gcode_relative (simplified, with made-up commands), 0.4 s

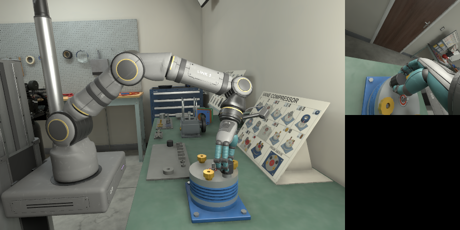R 509 -120 131, 2 -3 -100, -66 -75 1, 27, tips 11 20 105, 20 59 105, 6 59 105. Base. Camera 363 -605 368, 2 98 -20, 100 -3 -4

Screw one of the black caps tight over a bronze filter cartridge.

G91 G1 X0.4 Y0.0 Z0.5 A-0.1 B0.2 C-5.5 S26.8
M100 (thumb) -4.3 -15.5 3.4
M100 (index) 0.9 7.6 0.6
M100 (middle) 0.8 5.5 1.5
